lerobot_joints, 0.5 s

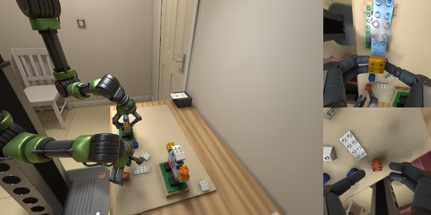R joints 19 -17 119 40 -93 104, 368 -247 50, 0 0 -100, -48 -88 0, 48, tips 0 -33 129, 12 32 131, -12 32 131. L joints -46 -2 115 -27 -87 -136, 388 -35 109, -5 -1 -100, 100 5 -5, 25, tips 0 21 128, 12 -21 130, -12 -21 130. Torso joints 630. Base. Camera 409 -617 601, 21 81 -55, 97 -22 5
{"right_j1.pos": 19.3, "right_j2.pos": -17.2, "right_j3.pos": 118.6, "right_j4.pos": 39.6, "right_j5.pos": -92.7, "right_j6.pos": 104.4, "right_grip.pos": 38, "right_thumb_x.pos": 0.0, "right_thumb_y.pos": -32.7, "right_thumb_z.pos": 129.2, "right_index_x.pos": 11.5, "right_index_y.pos": 31.9, "right_index_z.pos": 130.8, "right_middle_x.pos": -11.5, "right_middle_y.pos": 32.1, "right_middle_z.pos": 130.5, "left_j1.pos": -46.0, "left_j2.pos": -1.6, "left_j3.pos": 114.7, "left_j4.pos": -26.9, "left_j5.pos": -86.8, "left_j6.pos": -135.5, "left_grip.pos": 20, "left_thumb_x.pos": 0.0, "left_thumb_y.pos": 20.6, "left_thumb_z.pos": 127.8, "left_index_x.pos": 11.5, "left_index_y.pos": -21.4, "left_index_z.pos": 129.6, "left_middle_x.pos": -11.5, "left_middle_y.pos": -21.4, "left_middle_z.pos": 129.8, "t1.pos": 630.4, "forward.pos": 0.0, "left.pos": 0.0, "turn_left.pos": 0.0}

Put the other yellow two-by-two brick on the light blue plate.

{"right_j1.pos": 19.2, "right_j2.pos": -17.1, "right_j3.pos": 118.5, "right_j4.pos": 39.6, "right_j5.pos": -92.8, "right_j6.pos": 104.6, "right_grip.pos": 38, "right_thumb_x.pos": 0.0, "right_thumb_y.pos": -32.8, "right_thumb_z.pos": 129.2, "right_index_x.pos": 11.5, "right_index_y.pos": 32.5, "right_index_z.pos": 130.3, "right_middle_x.pos": -11.5, "right_middle_y.pos": 32.1, "right_middle_z.pos": 130.0, "left_j1.pos": -45.1, "left_j2.pos": -1.8, "left_j3.pos": 113.0, "left_j4.pos": -25.7, "left_j5.pos": -85.7, "left_j6.pos": -135.5, "left_grip.pos": 8, "left_thumb_x.pos": 0.0, "left_thumb_y.pos": 1.9, "left_thumb_z.pos": 117.2, "left_index_x.pos": 11.5, "left_index_y.pos": -4.6, "left_index_z.pos": 121.4, "left_middle_x.pos": -11.5, "left_middle_y.pos": -3.9, "left_middle_z.pos": 121.1, "t1.pos": 629.9, "forward.pos": 0.2, "left.pos": 0.1, "turn_left.pos": 0.0}
